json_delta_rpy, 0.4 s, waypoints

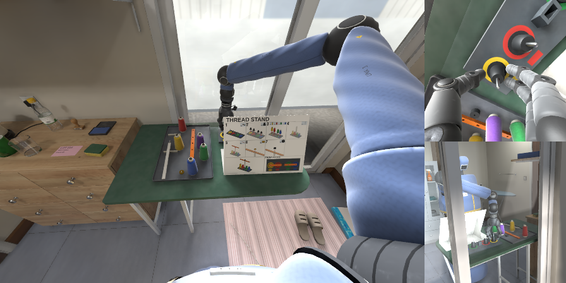R 847 -247 53, -1 -1 -100, -93 -37 2, 40, tips 0 -31 177, 15 31 178, -15 31 178. Base. Camera 139 -22 637, 72 -14 -68, -19 -98 0

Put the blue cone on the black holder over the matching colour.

{"arm": {"position": {"x": -0.1, "y": 0.9, "z": 10.3}, "rotation": {"roll": 0.1, "pitch": 0.0, "yaw": 0.0}, "grip": 0.30, "thumb": {"thumb_x": 0.0, "thumb_y": -2.9, "thumb_z": -0.1}, "index": {"index_x": 0.0, "index_y": 1.4, "index_z": -0.1}, "middle": {"middle_x": 0.0, "middle_y": 1.5, "middle_z": -0.1}}, "base": {"forward": 0.1, "left": 0.2, "turn_left": 0.0}}
